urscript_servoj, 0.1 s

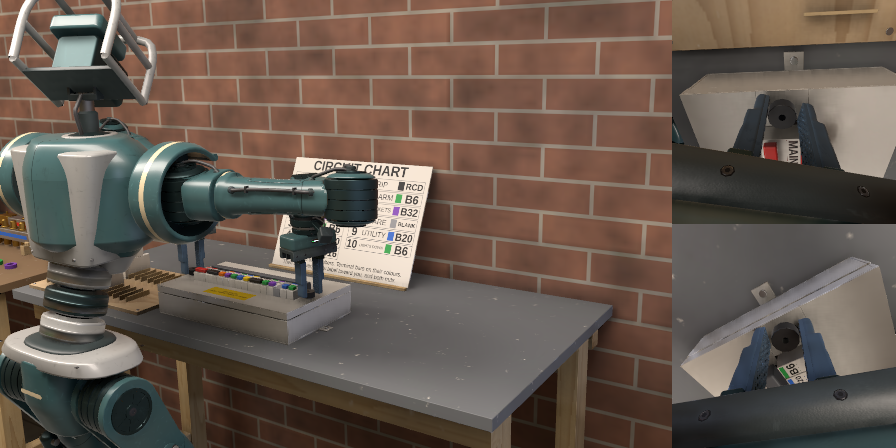R joints 98 80 -105 136 -94 83 -19, 308 -293 79, 0 0 -100, -97 26 0, 29. L joints 99 25 -105 126 -90 76 -6, 308 51 77, 0 0 -100, 97 -26 0, 28. Torso joints 411. Base. Camera -883 -1242 569, 78 58 -23, 59 -81 -3
servoj([1.7081, 1.3889, -1.8410, 2.3692, -1.6492, 1.4542, -0.3262]) # right
rq_move(189) # right
servoj([1.7252, 0.4341, -1.8330, 2.1909, -1.5715, 1.3263, -0.0969]) # left
rq_move(189) # left
set_torso([0.411])
set_base([0.000, 0.000, 0.0000])

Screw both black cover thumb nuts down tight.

servoj([1.6923, 1.3835, -1.8227, 2.3591, -1.6458, 1.4579, -0.7843]) # right
servoj([1.7245, 0.4341, -1.8318, 2.1988, -1.5746, 1.3285, 0.3652]) # left
set_base([0.000, 0.000, -0.0001])
